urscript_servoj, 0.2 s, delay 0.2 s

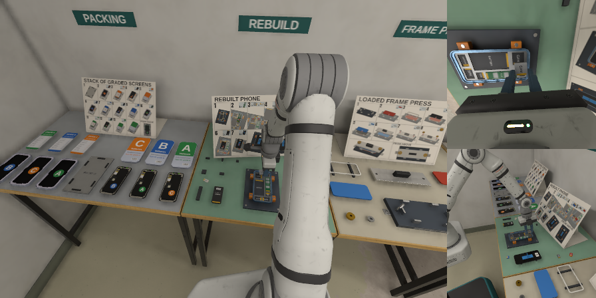R joints 14 36 113 -4 26 91, 553 -127 58, 8 -5 -100, 98 -20 9, 25. Torso joints 503. Base. Camera 5 139 739, 72 -11 -69, -14 -99 0
servoj([0.2407, 0.6208, 1.9714, -0.0613, 0.4613, 1.5893])
rq_move(196)
set_torso([0.503])
set_base([0.000, 0.000, 0.0000])

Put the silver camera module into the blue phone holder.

servoj([0.2040, 0.6208, 1.9936, -0.0885, 0.4325, 1.7164])
rq_move(203)
